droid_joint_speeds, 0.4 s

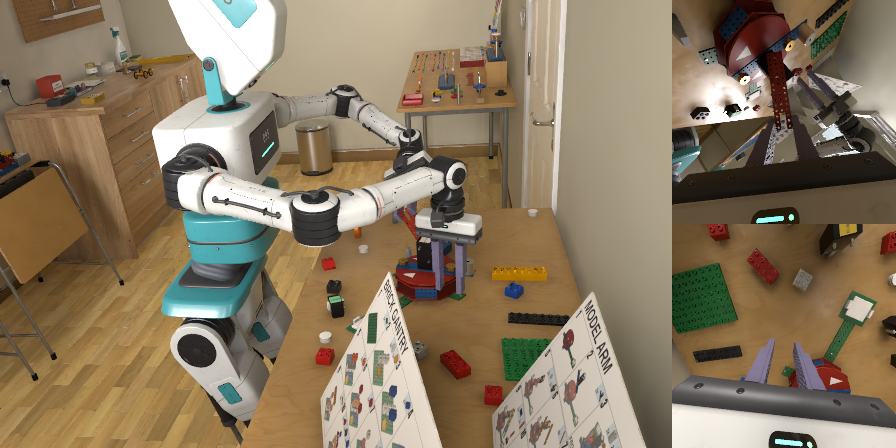R joints 84 26 -85 72 -96 90 157, 559 -156 900, 0 0 -100, -93 36 0, 35. L joints 80 54 -96 100 -26 42 60, 453 38 987, -1 -93 -36, 83 -21 51, 29. Torso joints 364. Base. Camera 588 -1322 1607, -20 88 -42, 98 17 -10

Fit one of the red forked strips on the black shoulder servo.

[0.00, 0.00, 0.00, 0.00, 0.00, 0.00, 0.00, 0.73, 0.00, 0.01, 0.01, -0.02, 0.00, 0.03, -0.01, 0.70, 0.000, 0.000, 0.000, 0.000]
